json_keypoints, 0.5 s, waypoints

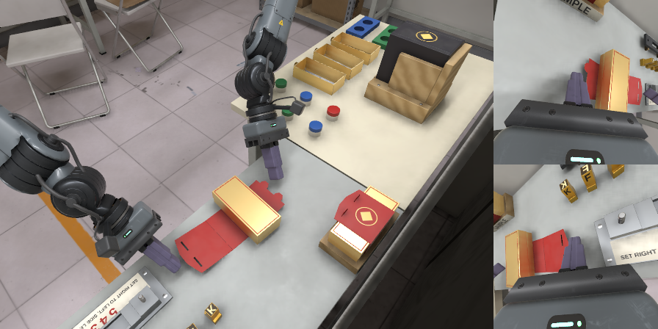R 450 -359 27, 66 22 -72, -7 -93 -36, 0. L 457 -69 29, 62 -34 -71, -8 -92 38, 0. Camera 729 -435 611, -45 45 -77, 73 69 -2
{"right": {"points": [371.3, -385.2, 113.3, 451.2, -349.3, 30.7, 449.7, -367.9, 23.6]}, "left": {"points": [383.0, -28.6, 113.9, 456.3, -78.7, 32.5, 457.8, -60.2, 25.0]}}

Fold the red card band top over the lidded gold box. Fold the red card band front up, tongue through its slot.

{"right": {"points": [372.1, -378.4, 108.0, 452.1, -343.0, 25.2, 450.5, -361.7, 18.1]}, "left": {"points": [383.6, -33.6, 106.4, 456.4, -84.8, 25.2, 458.2, -65.1, 17.3]}}
